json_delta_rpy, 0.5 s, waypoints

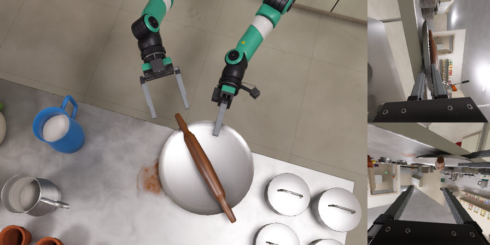R 554 -100 949, 87 48 -13, -48 88 0, 80. L 567 35 855, 100 -9 1, -1 0 100, 14. Base. Camera 845 4 1815, -29 -7 -95, -21 98 -1

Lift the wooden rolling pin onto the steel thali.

{"right": {"position": {"x": 0.4, "y": 0.0, "z": 0.2}}, "left": {"position": {"x": -0.8, "y": 0.7, "z": -4.9}, "rotation": {"roll": 0.0, "pitch": -0.6, "yaw": 0.1}, "grip": 0.12}, "base": {"forward": -0.1, "left": -0.2, "turn_left": 0.0}}
